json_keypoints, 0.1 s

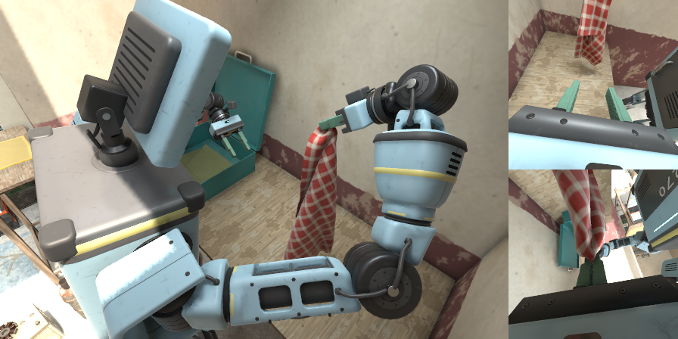R 426 -152 600, -13 75 -64, -99 -12 7, 2. L 377 145 351, 4 -85 -53, -100 -5 0, 49. Base. Camera -10 -488 924, 43 61 -66, 83 -56 2
{"right": {"points": [442.3, -242.3, 677.1, 437.3, -150.6, 599.0, 415.0, -153.3, 600.5]}, "left": {"points": [372.1, 246.8, 414.9, 342.3, 143.4, 351.3, 411.7, 146.8, 351.4]}, "base": [0.0, 0.0, 0.000]}

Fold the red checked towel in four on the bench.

{"right": {"points": [441.5, -241.7, 678.0, 436.0, -151.4, 598.4, 416.2, -152.4, 601.2]}, "left": {"points": [371.9, 246.7, 415.7, 342.3, 143.4, 352.1, 411.6, 146.8, 352.2]}}
